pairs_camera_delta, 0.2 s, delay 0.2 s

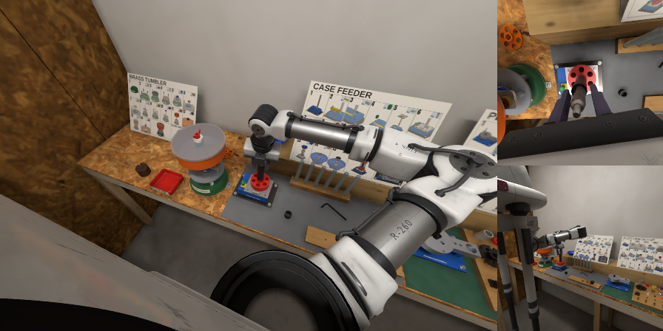R 45 0 653, 2 51 86, 98 18 -13, 37. Base. Camera 670, 0 -64 -77

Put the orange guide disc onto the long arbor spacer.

position x=+0 y=-37 z=-44 rotation rx=+0.1 ry=+0.0 rz=+0.0 | base forward=+0 left=+0 turn_left=+0.0
